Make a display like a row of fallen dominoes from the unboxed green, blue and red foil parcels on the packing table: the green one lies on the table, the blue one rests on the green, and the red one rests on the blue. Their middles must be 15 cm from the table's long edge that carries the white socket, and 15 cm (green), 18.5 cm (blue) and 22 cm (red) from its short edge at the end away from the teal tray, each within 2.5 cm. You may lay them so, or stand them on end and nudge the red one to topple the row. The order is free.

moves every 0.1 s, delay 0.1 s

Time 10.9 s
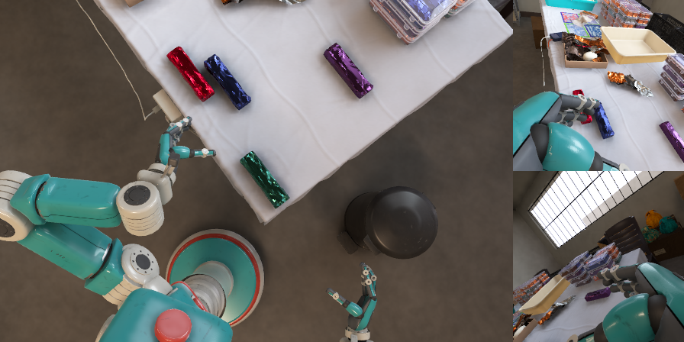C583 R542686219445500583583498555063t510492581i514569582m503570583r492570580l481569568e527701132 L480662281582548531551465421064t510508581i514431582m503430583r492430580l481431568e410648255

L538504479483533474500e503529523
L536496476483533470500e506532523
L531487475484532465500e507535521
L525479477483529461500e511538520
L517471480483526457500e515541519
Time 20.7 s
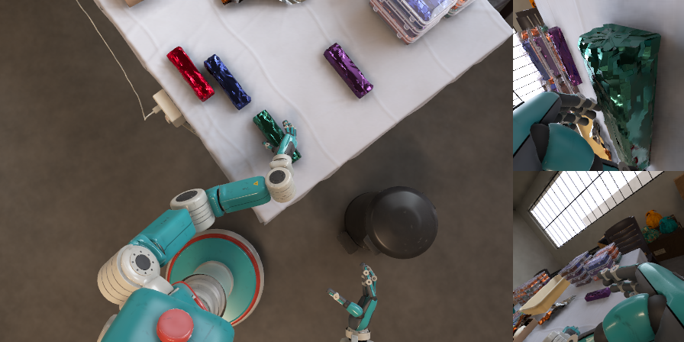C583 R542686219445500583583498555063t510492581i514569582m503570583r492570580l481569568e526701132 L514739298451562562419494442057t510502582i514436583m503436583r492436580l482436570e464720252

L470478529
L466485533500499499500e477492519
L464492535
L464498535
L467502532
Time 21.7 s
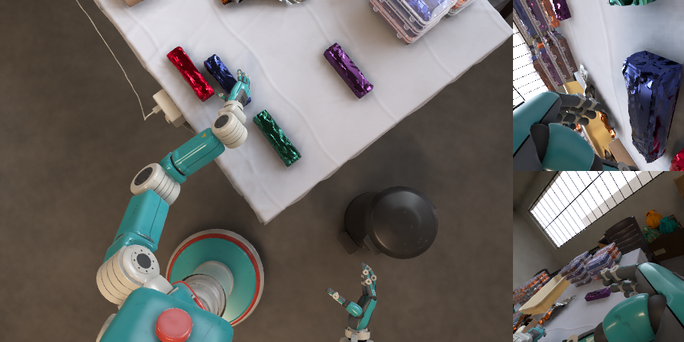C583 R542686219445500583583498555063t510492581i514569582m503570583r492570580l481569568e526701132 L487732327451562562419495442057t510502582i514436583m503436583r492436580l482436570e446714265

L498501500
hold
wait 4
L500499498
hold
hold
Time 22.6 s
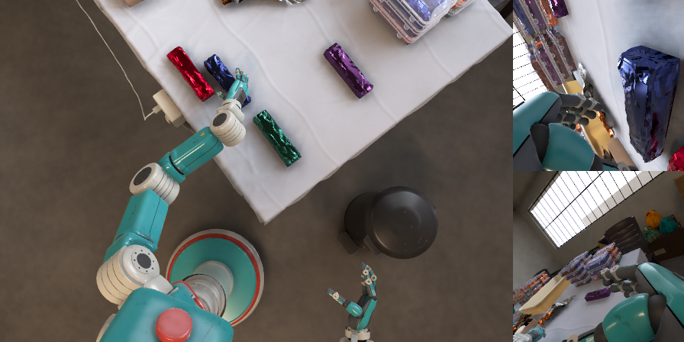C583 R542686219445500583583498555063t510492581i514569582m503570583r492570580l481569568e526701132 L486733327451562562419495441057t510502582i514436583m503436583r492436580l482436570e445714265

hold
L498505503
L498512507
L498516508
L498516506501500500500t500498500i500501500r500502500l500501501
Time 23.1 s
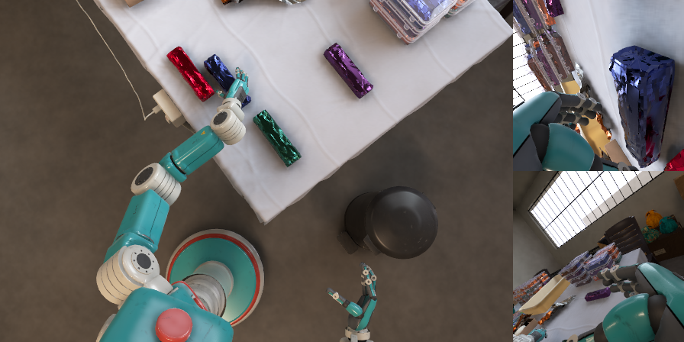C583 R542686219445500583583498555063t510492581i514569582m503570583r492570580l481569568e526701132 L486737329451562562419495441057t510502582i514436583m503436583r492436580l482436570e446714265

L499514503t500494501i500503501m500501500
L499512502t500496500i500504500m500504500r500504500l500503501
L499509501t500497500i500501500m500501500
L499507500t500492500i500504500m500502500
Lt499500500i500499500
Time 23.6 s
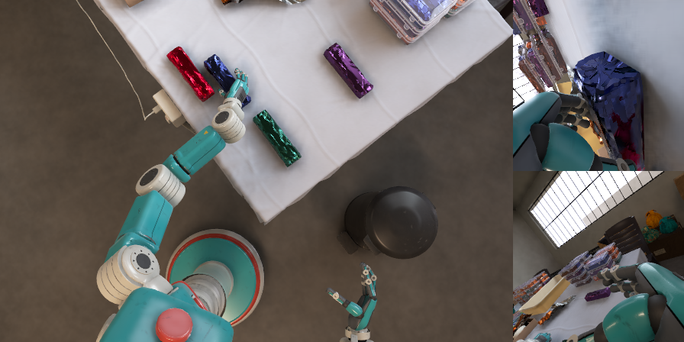C583 R542686219445500583583498555063t510492581i514569582m503570583r492570580l481569568e526701132 L486744331451561562419495441049t510497583i514439583m503438583r492440580l482439571e448715264

Lt500495500i500503500m500503500
Lt500501500i500499500m500501500
Lt500494500i500502500m500501500r500503500l500503501
Lt500488499i500506500m500503500r500504500l500504501
Lt501487498i500507500m500504500r500504500
Lt501488498i500508500m500504500r500504500l500503500
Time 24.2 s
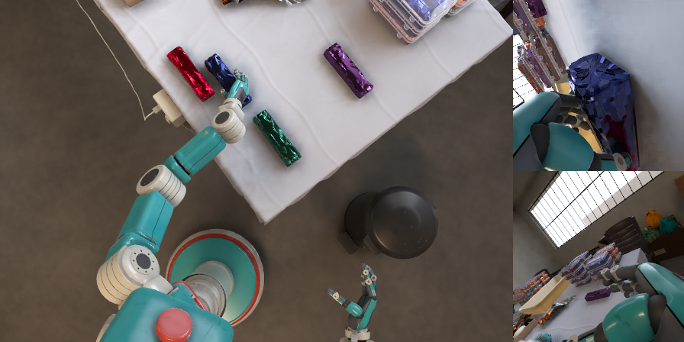C583 R542686219445500583583498555063t510492581i514569582m503570583r492570580l481569568e526701132 L486744331451561562419495441040t510491583i514441583m503442583r492443580l482442572e449715264

Lt501488497i500511499m500506499r500505500l500504500
Li499512499l500504500
Lt501488498r500503500l500503500
L499496498t501486498
L499491498
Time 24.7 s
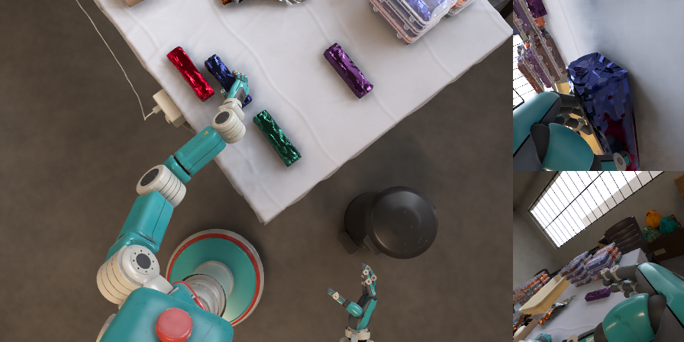C583 R542686219445500583583498555063t510492581i514569582m503570583r492570580l481569568e526701132 L486744331451561562419495441037t510491582i513443583m503444583r492449580l482447572e449715264

L503482495
L508471489
L516468479
L526472468500501500500
L533480460
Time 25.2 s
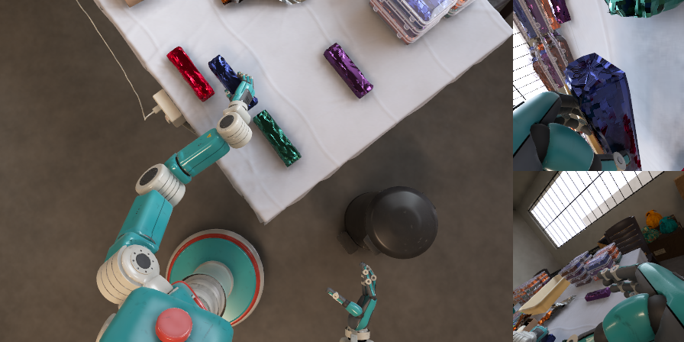C583 R542686219445500583583498555063t510492581i514569582m503570583r492570580l481569568e526701132 L491732325452561562419495442037t510490582i513443583m503444583r492449580l482448572e449715264

L535489457
L533498458
L529504463500501500500
L522506472t500486497i501510499
L513506483
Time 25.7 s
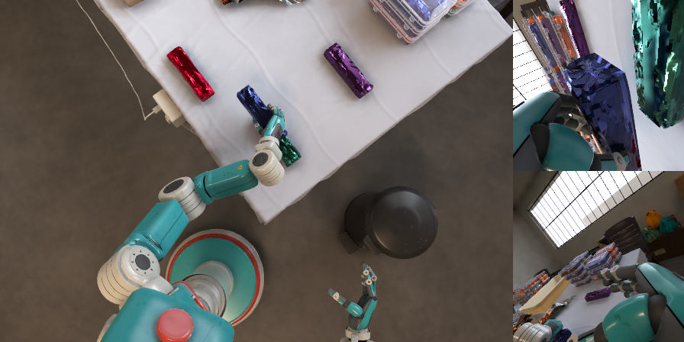C583 R542686219445500583583498555063t510492581i514569582m503570583r492570580l481569568e526701132 L508730304452561563418495443037t510490582i513443583m503444583r492449580l482448572e459718258

L506505491
L502503496
L500502498
hold
hold
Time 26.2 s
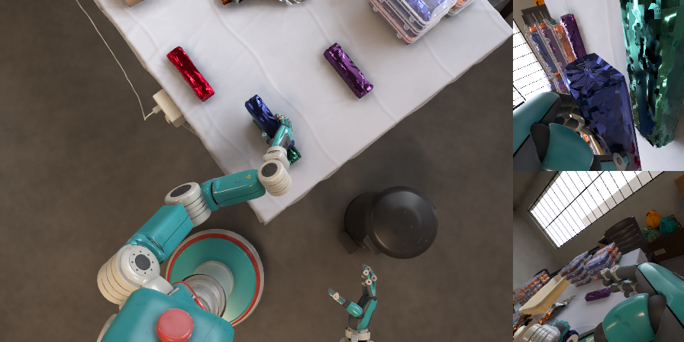C583 R542686219445500583583498555063t510492581i514569582m503570583r492570580l481569568e526701132 L511732300452561563418495443037t510490582i515443583m503444583r492449580l482448572e463719255

hold
hold
hold
L498499501
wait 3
L499504499501500501500
L499508499502499502500t502486498i499510500
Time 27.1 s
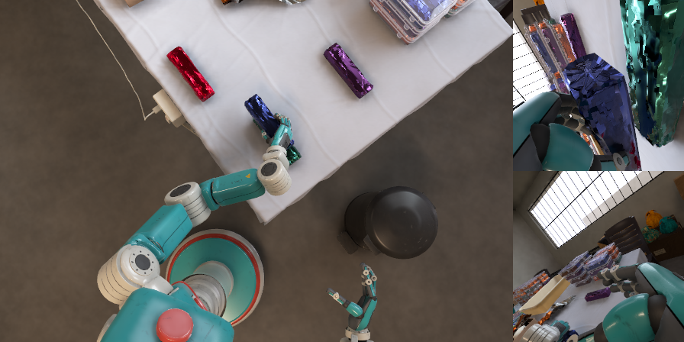C583 R542686219445500583583498555063t510492581i514569582m503570583r492570580l481569568e526701132 L511732301452561563418495443037t510490582i515443583m503444583r492449580l482448572e462719255

L499509500503499501500
L499508500
L498507500501500501500
L499505500t501490499i499508500m500503500
L499503499t500497500i500503500m500501500
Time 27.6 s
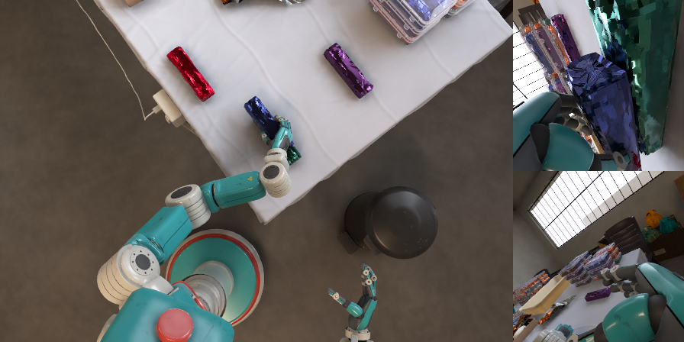C583 R542686219445500583583498555063t510492581i514569582m503570583r492570580l481569568e526701132 L511737301450558565419495442037t511490582i514443583m503444583r492449580l482448572e462720254

L499502499t500501500i500499500m500499500r500499500l500499500
Lt500503500i500497500m500497500r500496500l500496500
Lt500504500i500495500m500495500r500494500l500495500
Lt500512499i500490499m500491500r500488500l500489498
Lt500509500i500494500m500495500
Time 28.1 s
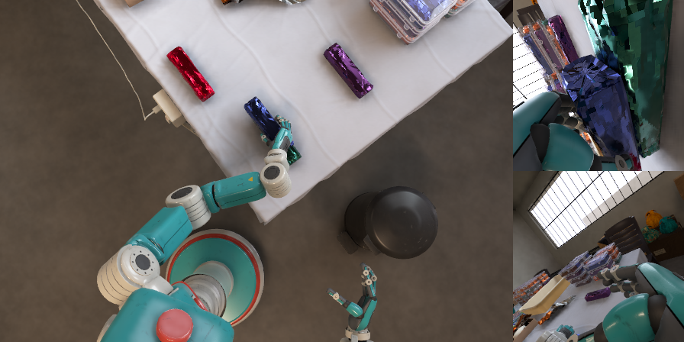C583 R542686219445500583583498555063t510492581i514569582m503570583r492570580l481569568e526701132 L511737301450558565419495442046t510494582i514438583m503440583r492444581l482443572e462720254

Li500501500
L498497500t500501500i500504500
L497492500
L493484503
L486477509
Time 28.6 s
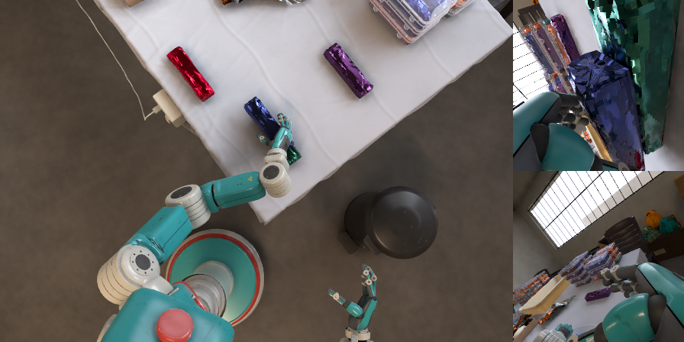C583 R542686219445500583583498555063t510492581i514569582m503570583r492570580l481569568e526701132 L511735301450558565419495442056t510502582i514437583m502436583r492436580l482436570e462720254

L475476516500499499500
L464481522499499499500e474494517
L457488527499500499500
L454494529499500499500
L454499529499500499500
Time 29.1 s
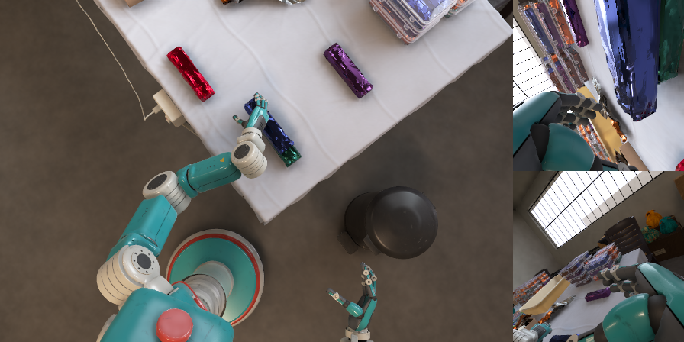C583 R542686219445500583583498555063t510492581i514569582m503570583r492570580l481569568e526701132 L495726312451559564419496442056t510502582i514436583m502436583r492436580l482436570e451718261

L454503529
L455505529499500499500
L455508529
L459510527
L464510523499499500500
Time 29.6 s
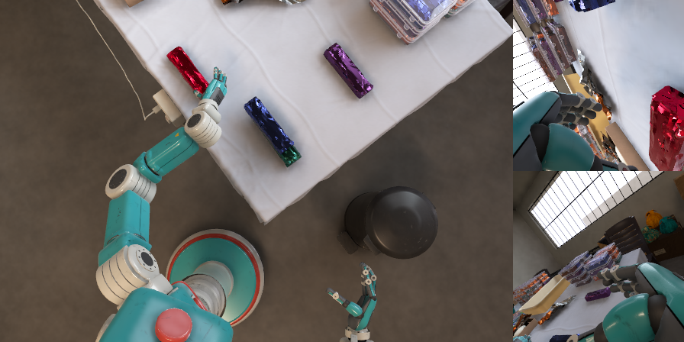C583 R542686219445500583583498555063t510492581i514569582m503570583r492570580l481569568e526701132 L471729328452561563419495442056t510502582i514436583m502436583r492436580l482436570e433713264

L473508516
L483506509
L491504504
L495502501
L498500500
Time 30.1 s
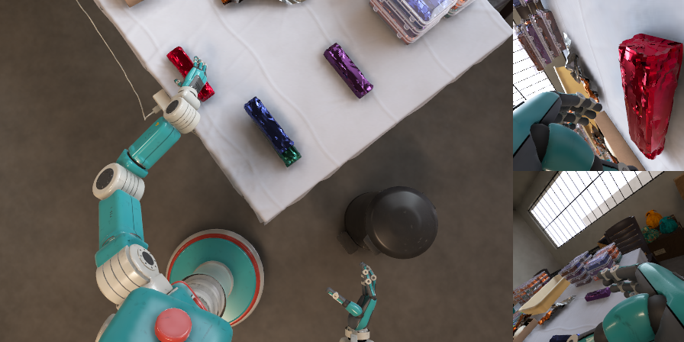C583 R542686219445500583583498555063t510492581i514569582m503570583r492570580l481569568e526701132 L461733335451562562419495441056t510502582i514436583m502436583r492436580l482436570e427711265

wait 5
L500499498
hold
L500499498
hold
hold
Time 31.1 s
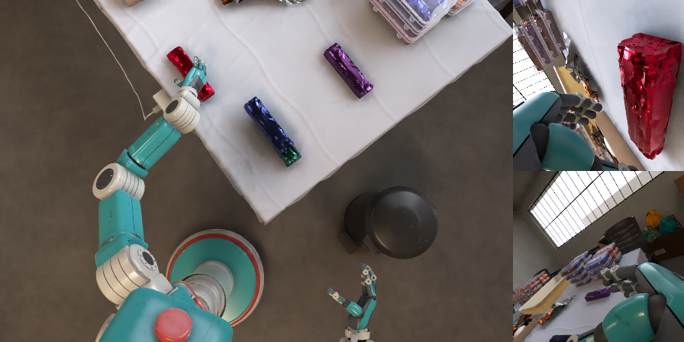C583 R542686219445500583583498555063t510492581i514569582m503570583r492570580l481569568e526701132 L461733335451562562419495441056t510502582i514436583m502436583r492436580l482436570e427711265

L499506503
L499512507500501499500
L499515508
L499515506t500499500i500501500r500502500l500501501
L499514504t500493501i500505501m500502500
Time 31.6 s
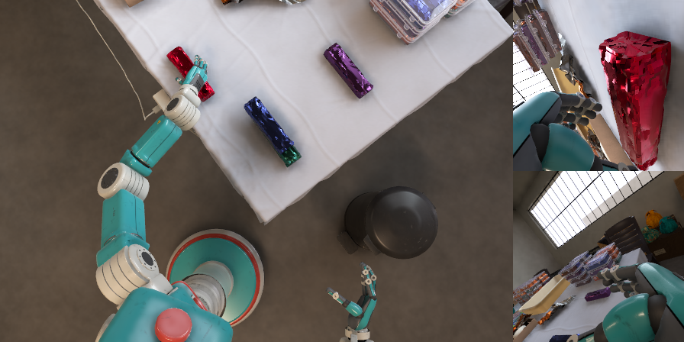C583 R542686219445500583583498555063t510492581i514569582m503570583r492570580l481569568e526701132 L461738338452562562419495442056t510502582i514436583m502436583r492436580l482436570e430711265

L499513501t500496500i500504500m500505500r500504500l500503501
L499509500t500495500i500503500m500501500
L500507499t500500499m500503500
Lt500496500i500502500
L499500499t500501500i500499500l500502501
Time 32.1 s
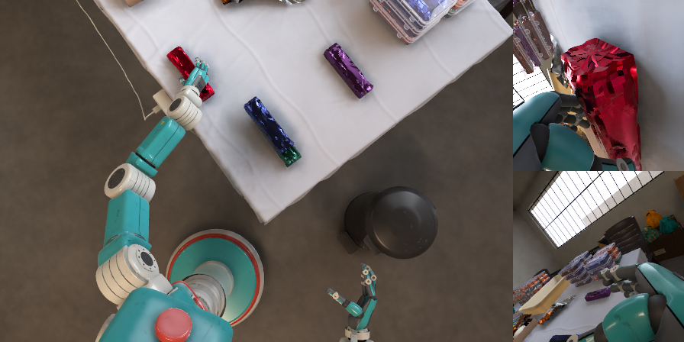C583 R542686219445500583583498555063t510492581i514569582m503570583r492570580l481569568e526701132 L462744339452562562419495442047t510497582i514441583m503440583r492440580l482439571e433713265

Li500499500
L499499499t500496500i500505500m500505500r500505500l500508501
Lt500496500i500505500l500506500
Lm500505500r500505500l500504500
Lt500501500i500499500m500505500r500505500l500504500
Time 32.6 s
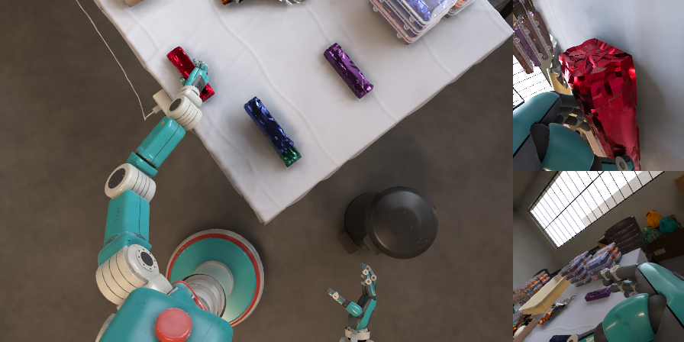C583 R542686219445500583583498555063t510492581i514569582m503570583r492570580l481569568e526701132 L461744339452562562419495442041t510495582i514443583m503445583r492444580l482446572e433713265

Lm500505500r500505500l500505500
Lt500496500i500502500m500500499l500502500
Lt500488499i500506500m500500499
Lt501482498i500508499m500501499
Lt501485498m500504499
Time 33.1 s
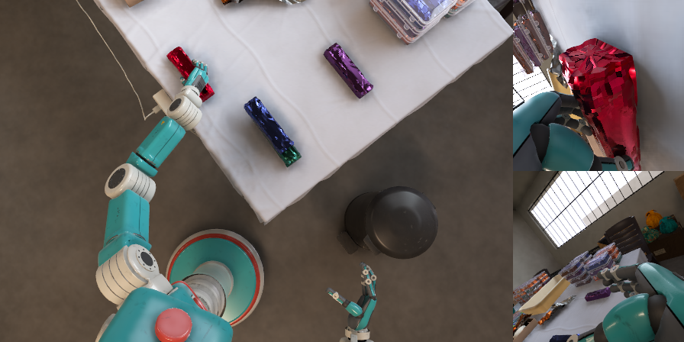C583 R542686219445500583583498555063t510492581i514569582m503570583r492570580l481569568e526701132 L461744339452562562419495442039t510493582i514444583m502446582r492450580l482449572e433713265

Lt501486498i500510499m500507499r500502500l500501500
Li500511499l500502500
hold
Lt501486498
L499497499
L500492498
L502483497
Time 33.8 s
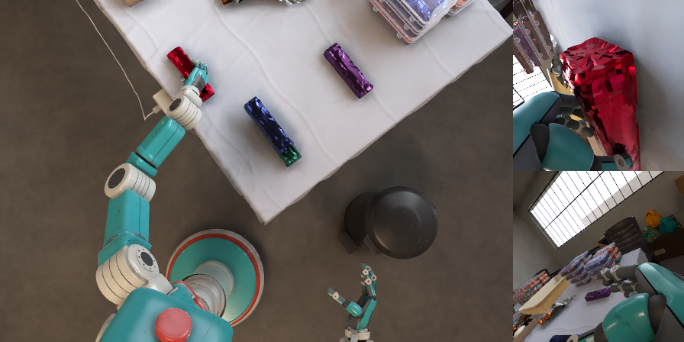C583 R542686219445500583583498555063t510492581i514569582m503570583r492570580l481569568e526701132 L461744339452562562419495442037t511493582i514445583m502447582r492451581l482451572e433713265

L506474495
L513468490
L522465483
L531468478
L537475475
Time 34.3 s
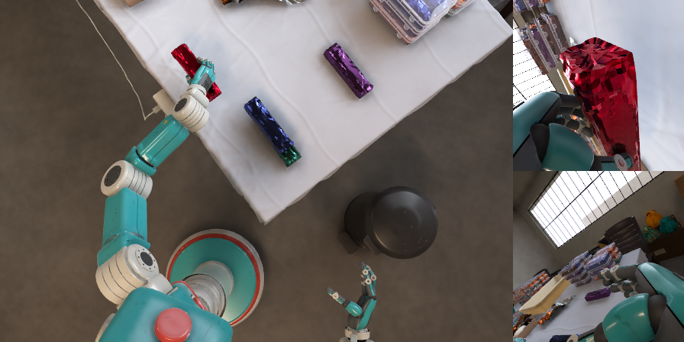C583 R542686219445500583583498555063t510492581i514569582m503570583r492570580l481569568e526701132 L469729334452562562419495442037t511493582i514445583m502447582r492451581l482451572e432711266

L540482473
L541488471
L542493471t499485498
L542497471
L539501474
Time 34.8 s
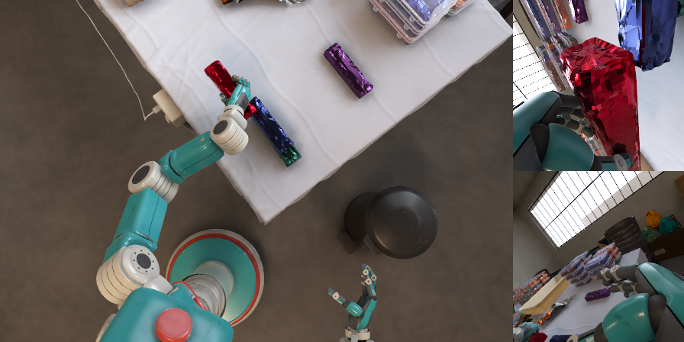C583 R542686219445500583583498555063t510492581i514569582m503570583r492570580l481569568e526701132 L490722320452562562419495442037t510493582i514445583m502447582r492451581l482451572e445713266

L533505478
L524506483
R498499499 L515504489
L507503494
L502502497500500500500t501485498i499509500
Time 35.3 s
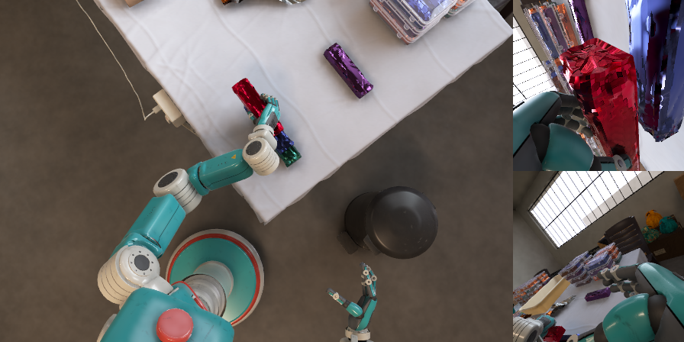C583 R542686219445500583583498555063t510492581i514569582m503570583r492570580l481569568e526701132 L504724310452562562419495442037t510493582i514445583m502447582r492451581l482451572e458715262

hold
hold
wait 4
L498500500
hold
hold
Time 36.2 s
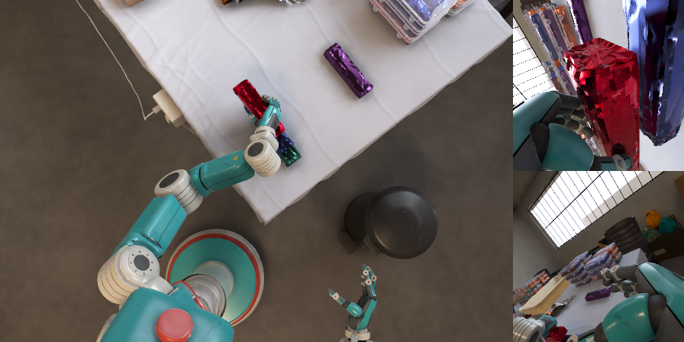C583 R542686219445500583583498555063t510492581i514569582m503570583r492570580l481569568e526701132 L505725310452562562419495442037t510493582i513445583m502447582r492451581l482451572e458715261

L499499500
hold
L499501500
L499505499499500499500
L500508499498501498500
L500509500
L499507500499501499500
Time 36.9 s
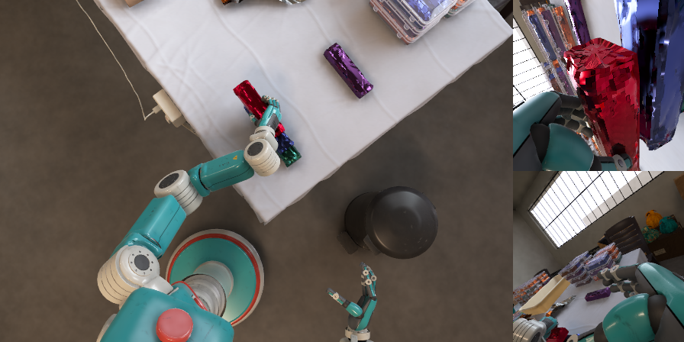C583 R542686219445500583583498555063t510492581i514569582m503570583r492570580l481569568e526701132 L505727310453563562418495442037t510493582i513445583m502447582r492451581l482451572e458716261

L499505500
L499504499t501492500i500505500m500502500
L499503499t500499500i500501500m500501500
Lt500502500i500498500m500498500r500498500l500498500
Lt500504500i500496500m500496500r500495500l500495500
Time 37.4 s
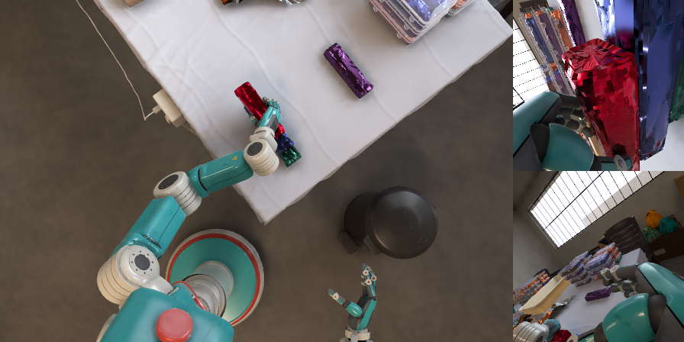C583 R542686219445500583583498555063t510492581i514569582m503570583r492570580l481569568e526701132 L505730310454564561418496443038t510494582i513445583m502447583r492451581l482451572e457716260

Lt500509500i500490500m500489500r500485500l500488499
Lm500491500r500486500l500488498
Lt500505500i500497500
L499497500t500501500i500501500l500496498
L499493500t500499500
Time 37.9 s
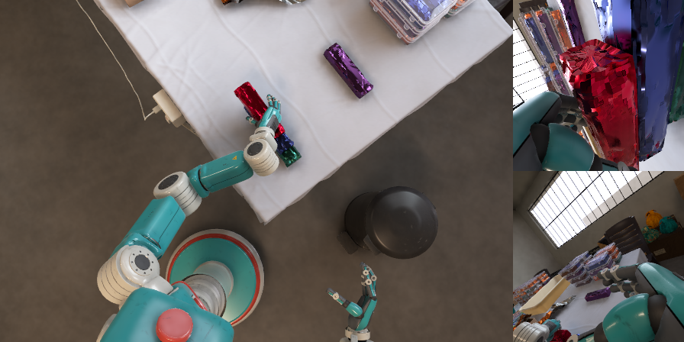C583 R542686219445500583583498555063t510492581i514569582m503570583r492570580l481569568e526701132 L505730310454564561418495443058t510503582i513435583m502436583r492436581l482438571e457717260

L498485500i500500499
L497475500500499500500
L494465503500498500500t500506499i501494499m501494500r500494500l500493497
L491458507500497500500l500495497
L484460514500496500500i500496499l500495497
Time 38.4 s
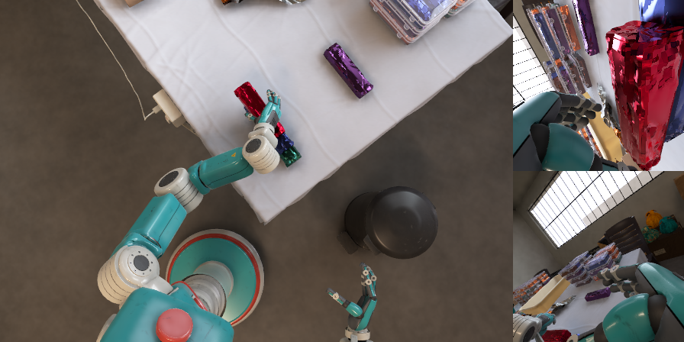C583 R542686219445500583583498555063t510492581i514569582m503570583r492570580l481569568e526701132 L504721311453564561419495442059t510503582i514435583m502435583r492434581l482436570e459714263

L475468521500494500500
L470478524500494500500
L471489523500495500500
L477495518500496500500
L485497511l499498499
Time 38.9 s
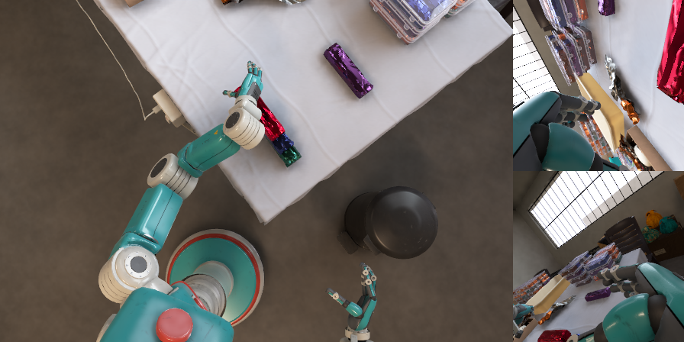C583 R542686219445500583583498555063t510492581i514569582m503570583r492570580l481569568e526701132 L493706322448564556424495435064t510508581i513433583m503430583r492430581l482434569e456707269

L492498505
L496498502l499498499
hold
hold
hold
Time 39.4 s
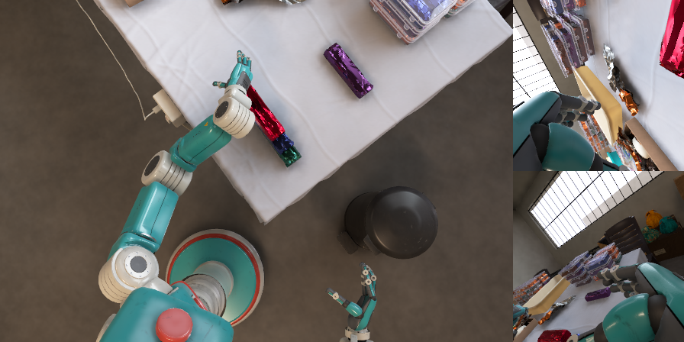C583 R542686219445500583583498555063t510492581i514569582m503570583r492570580l481569568e526701132 L489705325447564555425495434064t510508581i513433583m503430583r492430581l481431568e454706270

hold
hold
hold
L499500498
hold
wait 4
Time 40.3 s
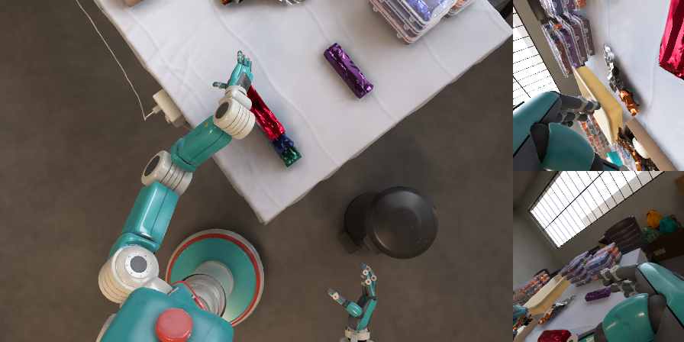C583 R542686219445500583583498555063t510492581i514569582m503570583r492570580l481569568e526701132 L489706325447564555425495434064t510508581i513433583m503430583r492430581l481431568e454706270

hold
hold
hold
hold
hold
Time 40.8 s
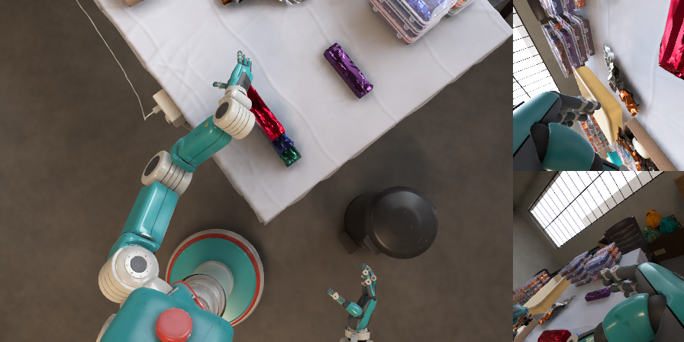C583 R542686219445500583583498555063t510492581i514569582m503570583r492570580l481569568e526701132 L489706325447564555425495434064t510508581i513433583m503430583r492430581l481431568e454706270

done
